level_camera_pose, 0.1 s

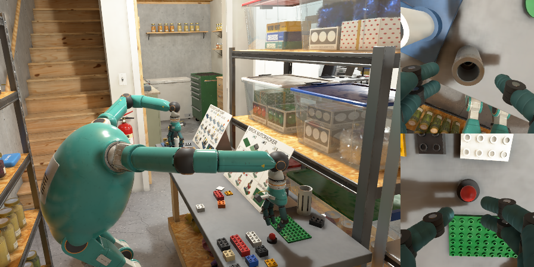R 242 614 962, 0 100 1, -38 -1 92, 30, tips 0 -24 146, 12 23 147, -12 23 146. L -170 588 1833, -1 100 -1, 67 0 -74, 63, tips 0 41 146, 12 -39 146, -12 -39 146. Base. Camera 683, -1 27 96, 100 3 0
R561653490500600501462499592030t500500500i500500500m500500500 L457647708499600499567500426063t500500500i500500500m500500500 B500500500

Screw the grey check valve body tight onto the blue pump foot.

L457648709499600499567500426063
